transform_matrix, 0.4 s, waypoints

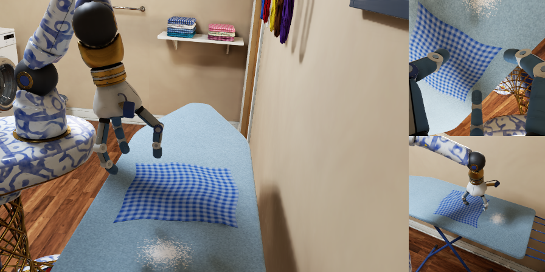R 65 -493 1028, 17 -17 -97, -69 68 -24, 84, tips 0 -51 147, 43 25 146, -43 25 146. Camera -279 -1064 1358, 63 67 -39, 75 -66 7
matrix: -0.703 -0.691 0.172 0.065 -0.712 0.682 -0.170 -0.493 0.001 -0.242 -0.970 1.028; gripper: 0.084; thumb: 0.000 -0.051 0.147; index: 0.043 0.025 0.146; middle: -0.043 0.025 0.146

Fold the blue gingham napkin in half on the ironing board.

matrix: -0.476 -0.875 0.094 0.071 -0.879 0.468 -0.092 -0.497 0.036 -0.127 -0.991 0.976; gripper: 0.064; thumb: 0.000 -0.046 0.147; index: 0.039 0.023 0.147; middle: -0.039 0.023 0.147
